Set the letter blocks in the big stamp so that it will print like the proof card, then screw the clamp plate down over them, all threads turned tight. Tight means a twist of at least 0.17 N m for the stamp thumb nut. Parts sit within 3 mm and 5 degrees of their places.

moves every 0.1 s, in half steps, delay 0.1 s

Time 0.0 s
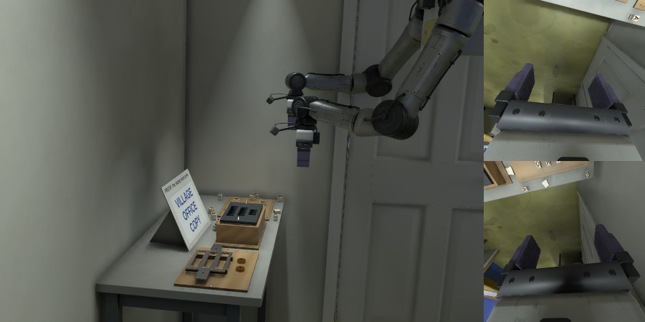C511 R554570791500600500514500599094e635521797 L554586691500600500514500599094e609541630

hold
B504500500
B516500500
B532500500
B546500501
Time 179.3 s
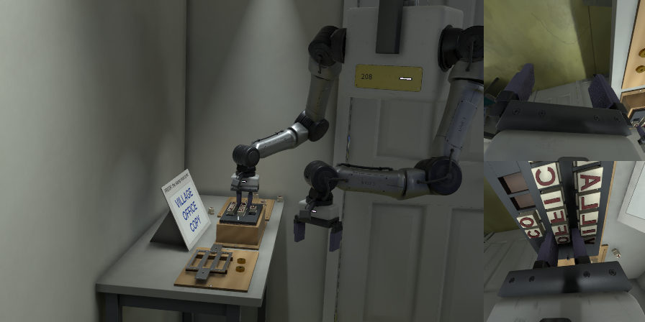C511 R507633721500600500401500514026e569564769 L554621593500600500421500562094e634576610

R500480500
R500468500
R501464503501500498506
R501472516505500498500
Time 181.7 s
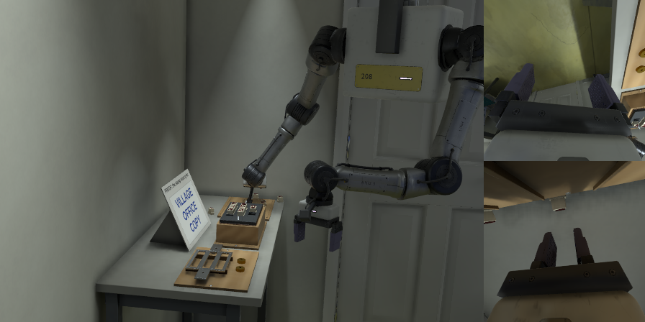C511 R520637823509540591400500510032e562550782 L554621593500600500421500562094e634576610

R500508500
hold
hold
R500508504
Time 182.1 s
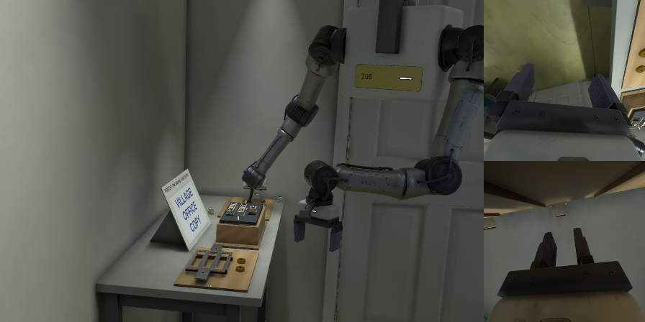C511 R520639824509541591400500509032e561551780 L554621593500600500421500562094e634576610

R502516510
R503522513500502500500
R501526512
R502526510
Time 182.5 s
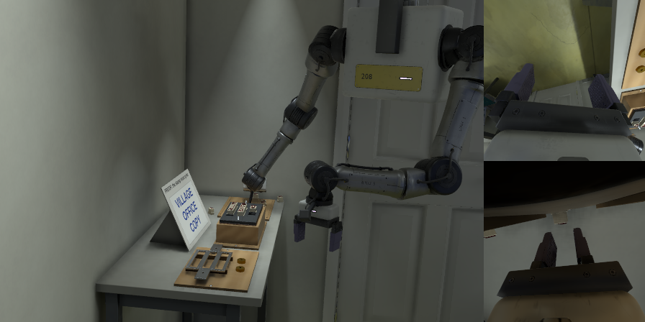C511 R521642826509540591401500510032e560554778 L554621593500600500421500562094e634576610

R501522507
R502516505
R500510504
hold
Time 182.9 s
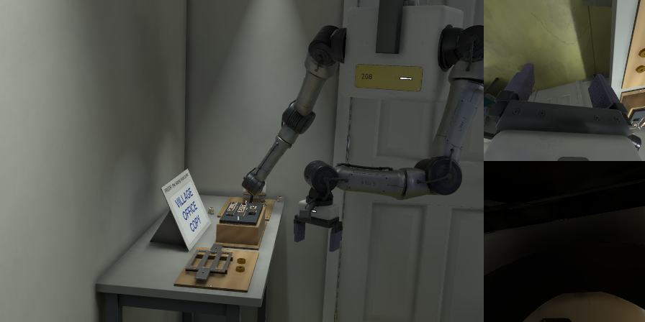C511 R521647827510541591401500510032e557557774 L554621593500600500421500562094e634576610

hold
hold
R499500502500500500468
hold
R500500500
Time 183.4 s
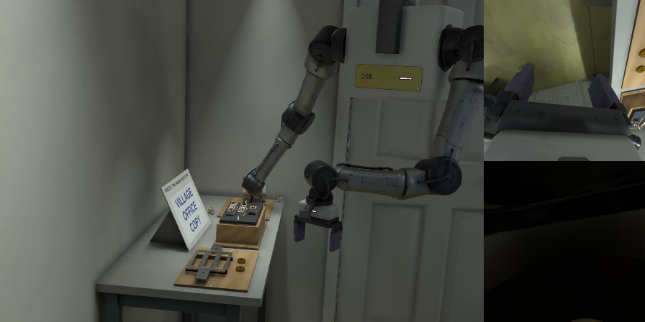C511 R521647828509541591401500510032e557558773 L554621593500600500421500562094e634576610

hold
hold
hold
hold
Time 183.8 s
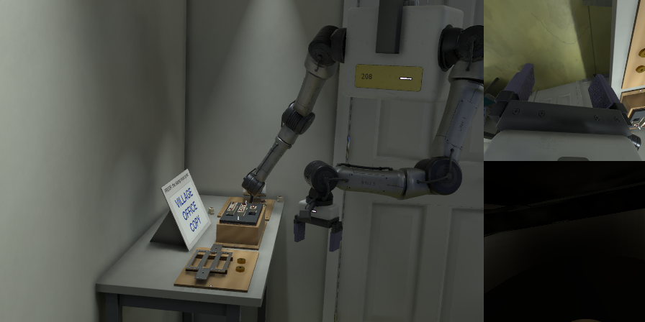C511 R521647828509541591401500510019e557558773 L554621593500600500421500562094e634576610

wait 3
R500492500
R500480500
R499462497
R499446488
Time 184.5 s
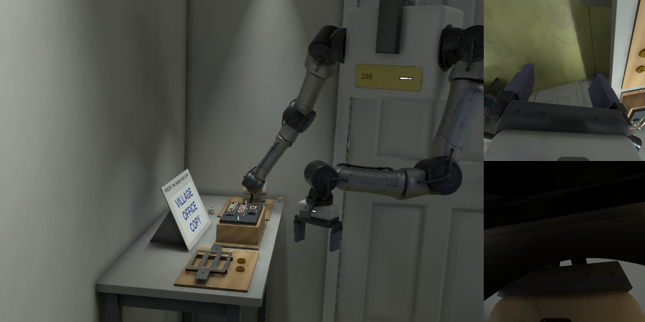C511 R521644827509541591401500510019e558556775 L554621593500600500421500562094e634576610

R499430470
R500418453
R499414428e534448540
R499412410502500501500
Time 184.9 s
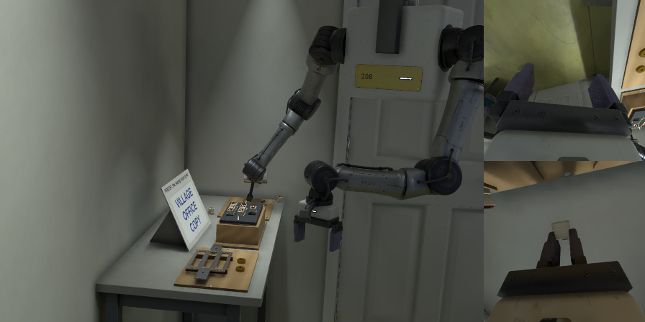C511 R521629820509541591400500510019e563545785 L554621593500600500421500562094e634576610

R497414400
R498414398
R498424398
R499440401501498498500
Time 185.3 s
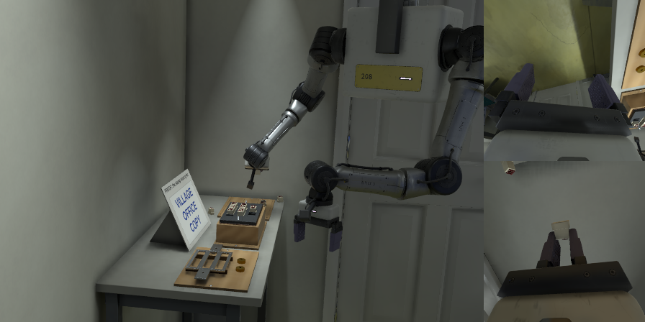C511 R521611799508541591400499510019e568538790 L554621593500600500421500562094e634576610

R498464420500496500500
R498484447500492500500
R495494461500490500500e505518489
R494498463500488500500e567562458
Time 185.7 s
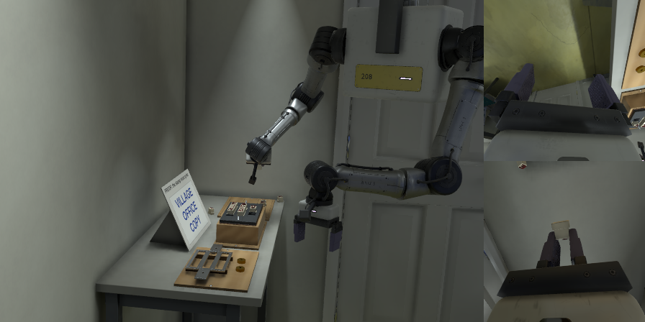C511 R521604785505541591400500505019e567538790 L554621593500600500421500562094e634576610

R499496463500490500500e596580439
R504496457503486499500e572560447
R494496436502466501500e543534464
R485498411500446500500e541526469
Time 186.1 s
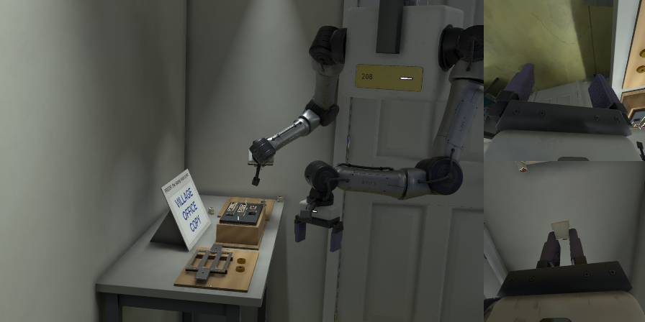C511 R521603776496540591400500495019e580550781 L554621593500600500421500562094e634575610

R488502393500432500500e549520471
R490504389500424500500e551514475
R487510390500422500500e533504488
R487520390500424500500
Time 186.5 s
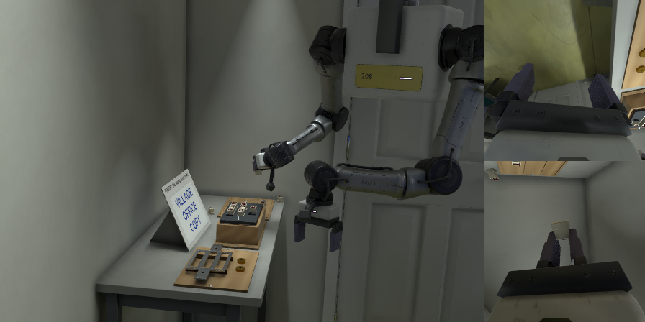C511 R519604754454541579414500449019e589555775 L554621593500600500421500562094e634575610

R488538397499430502500
R491554412500440500500
R494564436500456500500
R497562458498472499500
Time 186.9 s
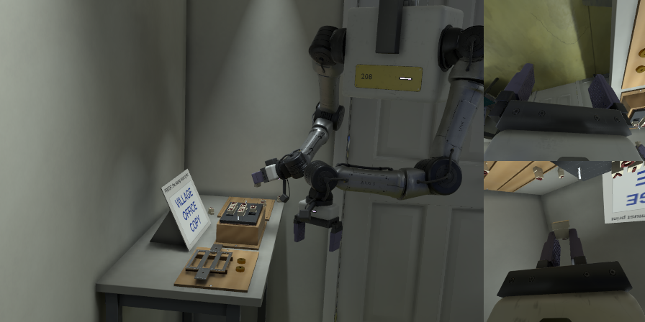C511 R517612735423540550445500416019e587555776 L554621593500600500421500562094e634576610

R498546481498486499500
R498528495
R500516500
R500510500
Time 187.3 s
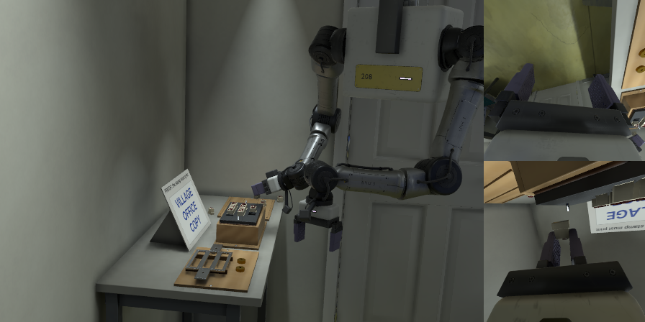C511 R516620731419540543453500412019e584558774 L554621593500600500421500562094e634576610

hold
hold
hold
hold
R500504500
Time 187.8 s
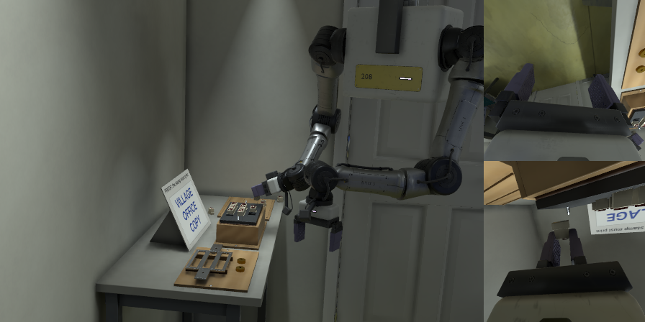C511 R516621731419540543453500412019e584558773 L554621593500600500421500562094e634576610

R502510501
R501512498
R501512498
R500512500
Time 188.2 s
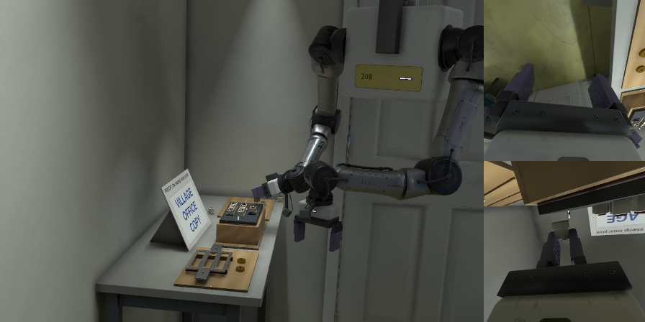C511 R517623731419540543453500412019e584559772 L554621593500600500421500562094e634576610

R502512501
R500510500
R500508500
R500506500
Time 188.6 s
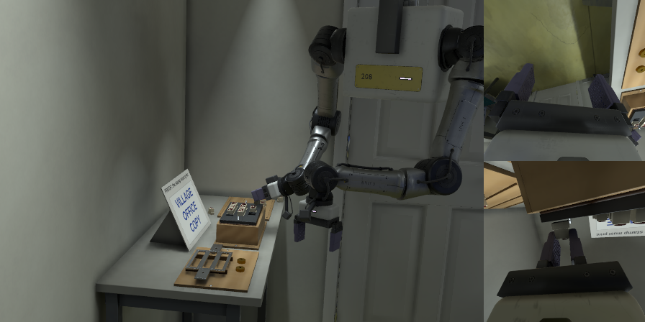C511 R517625731419540543453500412019e583560771 L554621593500600500421500562094e634576610

R500506500500500500510
R500504500500500500507
hold
hold
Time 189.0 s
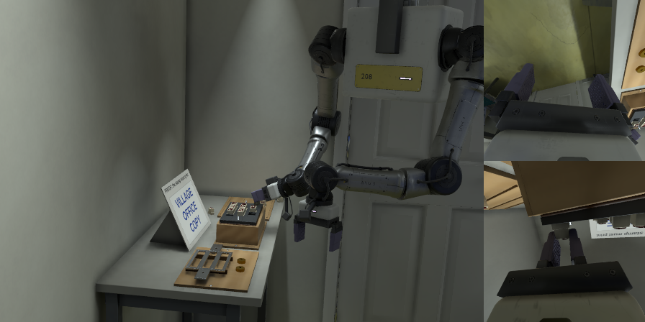C511 R517626731419540543453500412019e583560771 L554621593500600500421500562094e634576610

hold
hold
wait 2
R504490497
R506480496
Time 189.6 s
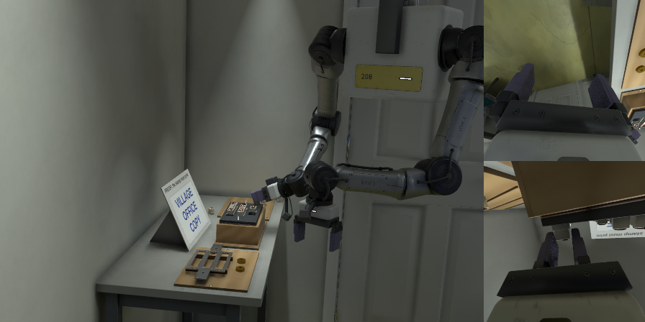C511 R517626731419540543453500412026e583560771 L554621593500600500421500562094e634576610

R506466496
R505458498499500497506
R503462499495500488500
R503476499489500478500
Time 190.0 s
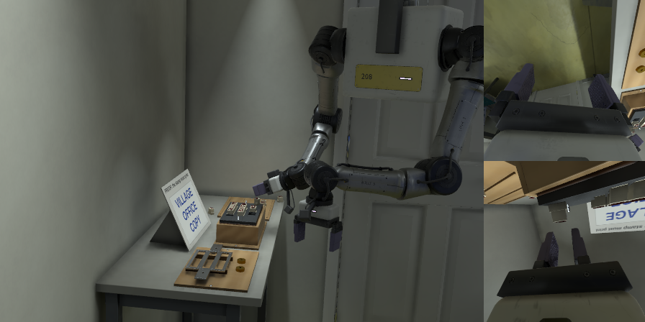C511 R518619730420542543453500412026e585558773 L554621593500600500421500562094e634576610

R501492498480500465500
R503504499475500453500
R503510499467500442500e454460542
R505510498465502437500
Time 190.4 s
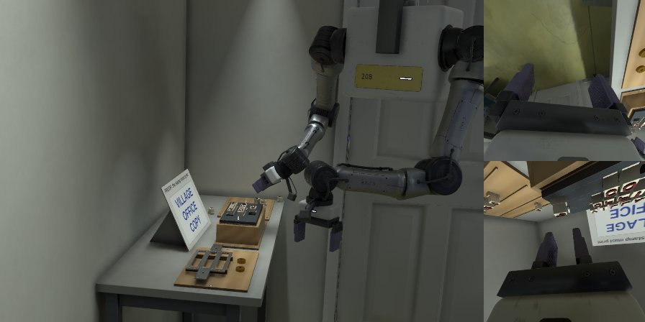C511 R519618730436568535453500412032e582552779 L554621593500600500421500562094e634576610

R507508495462502433500
R508506493462502433500
R508504493466500440500
R506502496470500449500
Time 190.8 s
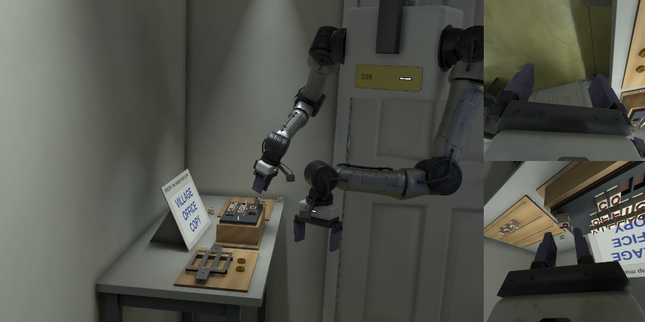C511 R520619729475596514452500412032e569543788 L554621593500600500421500562094e634576610

R506502496477502461500
R504504497486502475500e475484505
R503508499493500487500
R502512501
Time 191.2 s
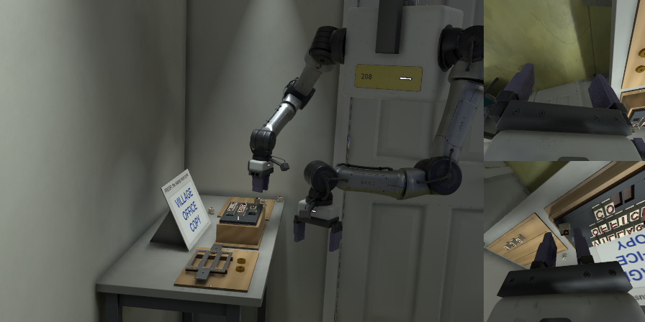C511 R521620728499600500452500412032e558536791 L554621593500600500421500562094e634576610

R500510500
hold
hold
hold
R501510503
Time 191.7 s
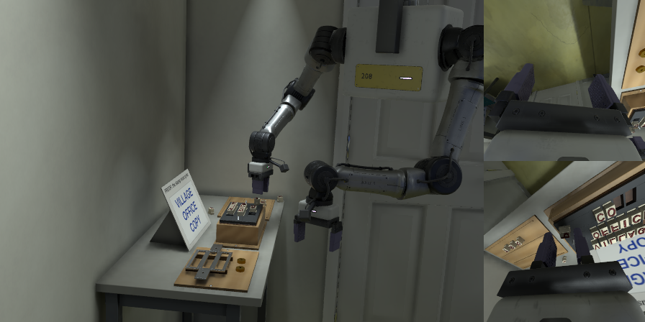C511 R521621728500600500452500412032e558536790 L554621593500600500421500562094e634575610

R501518503500498500500
R500526500
R498528499500498500500
R500528500
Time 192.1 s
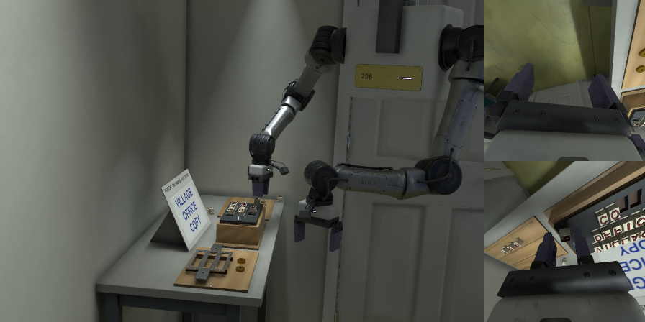C511 R521625728500600500453500412032e558538789 L554621593500600500421500562094e634575610

R502524501
R502516501
R500510500
hold
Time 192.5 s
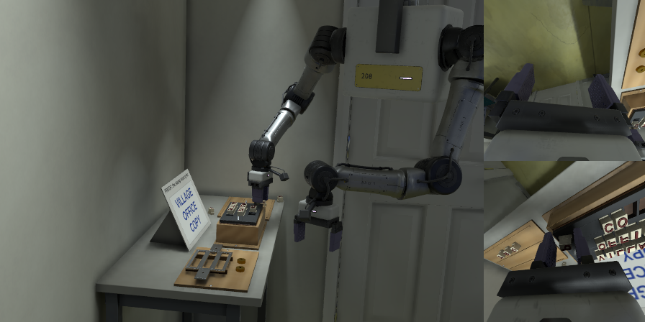C511 R521630728500600500453500412032e558540788 L554621593500600500421500562094e634575610

hold
R500500500500500500468
hold
hold
hold
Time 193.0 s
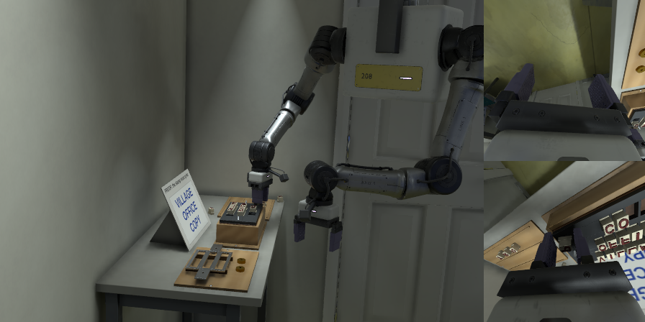C511 R521630728500600500453500412030e558541787 L554621593500600500421500562094e634575610

hold
hold
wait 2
R500490500
R500478500
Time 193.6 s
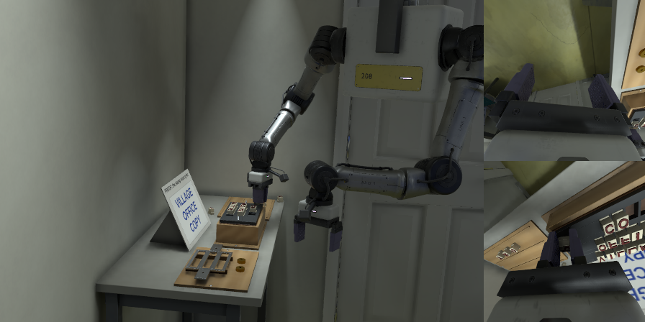C511 R521630728500600500453500412019e558541787 L554621593500600500421500562094e634575610

R497466496502506501500e507492508
R496460491502514501500e512498504
R493468474504532502500e517522489
R489482461506548501500e523550469
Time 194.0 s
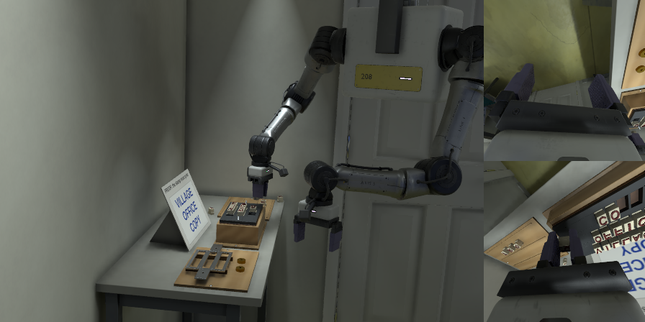C511 R521624728500600501449500414019e559539789 L554621593500600500421500562094e634576610

R484496447506566501500e528580445
R482500439508576502500
R481500436511582501500
R482500435510582498500
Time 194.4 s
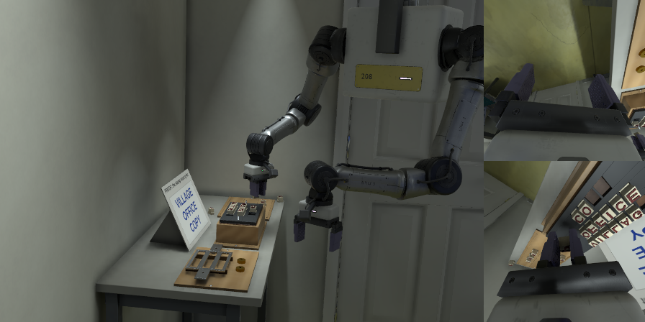C511 R518622718500600505417503444019e564553779 L554621593500600500421500562094e634576610

R483500437508578497500e515580404
R485502443508572497500
R489512456506556496500
R492522471504538497500
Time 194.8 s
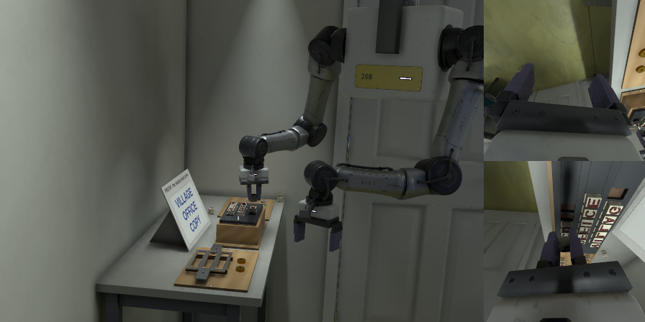C511 R515622705506599510400506497019e567570760 L554621593500600500421500562094e634576610

R496528487503518499500
R500526496
R500518500
R500510500
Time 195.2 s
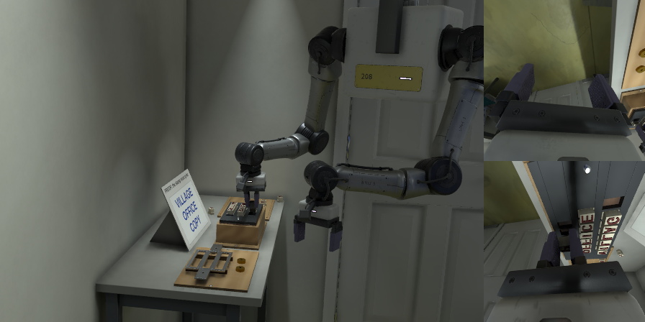C511 R514627701509599511401507515019e568574753 L554621593500600500421500562094e634576610

hold
hold
hold
R499500502
R499504502
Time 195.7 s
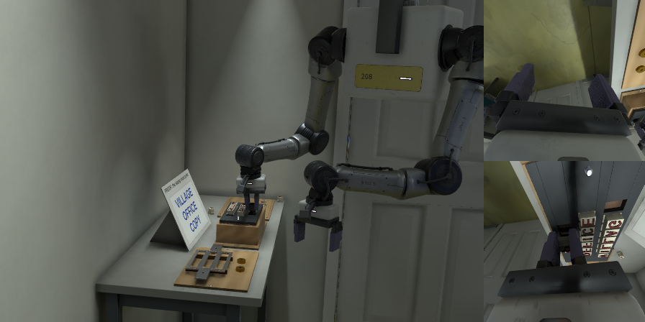C511 R514628701509599511401507514019e568574752 L554621593500600500421500562094e634576610

R499508502500502500500
R500510500
R500510500
R500508500
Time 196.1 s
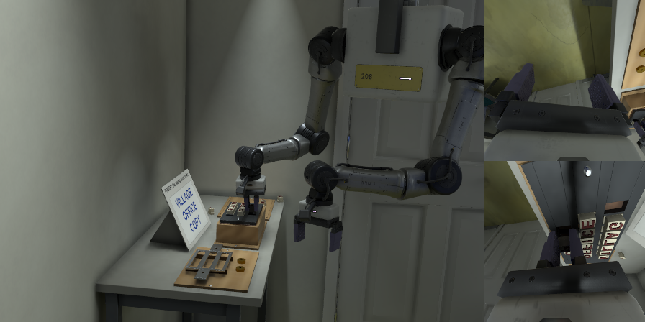C511 R514630701509599511401507515019e568574752 L554621593500600500421500562094e634576610

hold
R497502496
R496502495
R496502498496500503500
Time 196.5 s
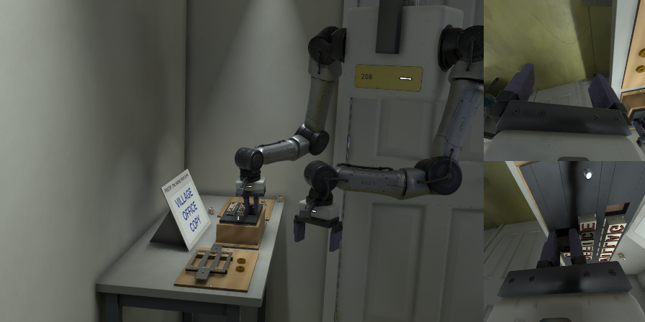C511 R514631700509599511401507515019e568574752 L554621593500600500421500562094e634576610

R498504499493498505500
R500506500491498509500
R500508500488500510500
R502508501487500511500
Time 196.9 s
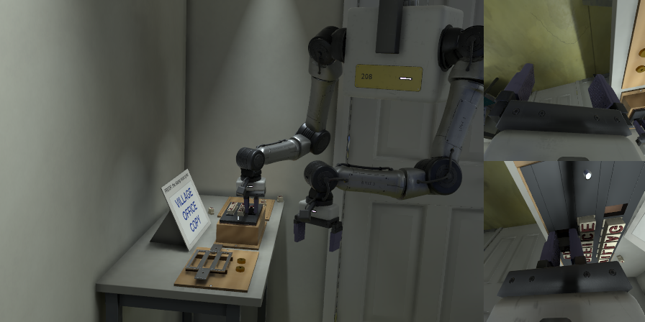C511 R513631701505600507401504514019e569574753 L554621593500600500421500562094e634576610

R499506502488500510500
R500506500
R500504500497500501510
R500502500500500500507
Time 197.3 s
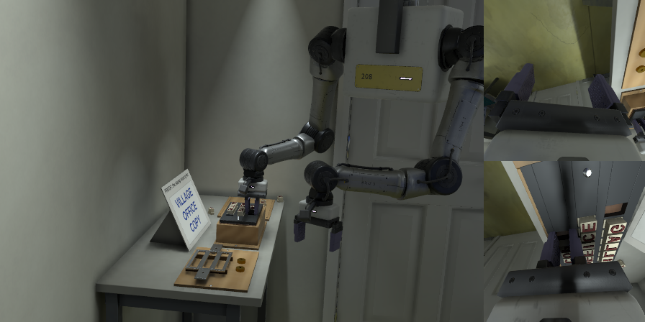C511 R514633701500600500401500514019e573573755 L554621593500600500421500562094e634576610

hold
hold
hold
hold
